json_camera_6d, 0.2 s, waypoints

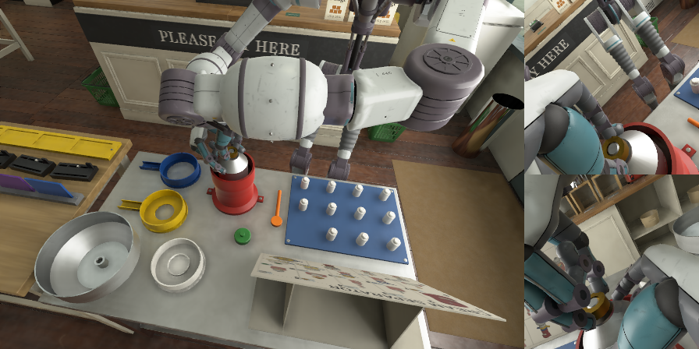R -94 -46 739, 74 66 13, -49 65 -58, 49, tips 25 12 153, 23 106 155, 9 56 79. L -86 -70 702, -5 63 77, -45 68 -58, 15, tips 22 -33 153, 23 -82 155, 9 -55 80. Camera 712, 3 -64 -77
{"right": {"position": [-0.094, -0.046, 0.739], "rotation": [0.466, -0.363, -0.807, -0.491, 0.652, -0.577], "gripper": 0.049, "thumb": [0.025, 0.012, 0.153], "index": [0.023, 0.106, 0.155], "middle": [0.009, 0.056, 0.079]}, "left": {"position": [-0.086, -0.070, 0.702], "rotation": [0.890, 0.381, -0.251, -0.453, 0.676, -0.581], "gripper": 0.015, "thumb": [0.022, -0.033, 0.153], "index": [0.023, -0.082, 0.155], "middle": [0.009, -0.055, 0.080]}}

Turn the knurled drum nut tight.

{"right": {"position": [-0.093, -0.042, 0.744], "rotation": [0.466, -0.357, -0.810, -0.489, 0.658, -0.572], "gripper": 0.034, "thumb": [0.020, 0.020, 0.153], "index": [0.023, 0.096, 0.155], "middle": [0.009, 0.055, 0.079]}, "left": {"position": [-0.087, -0.070, 0.702], "rotation": [0.611, 0.620, -0.492, -0.791, 0.451, -0.413], "gripper": 0.000, "thumb": [0.022, -0.044, 0.151], "index": [0.025, -0.069, 0.152], "middle": [0.009, -0.055, 0.080]}}
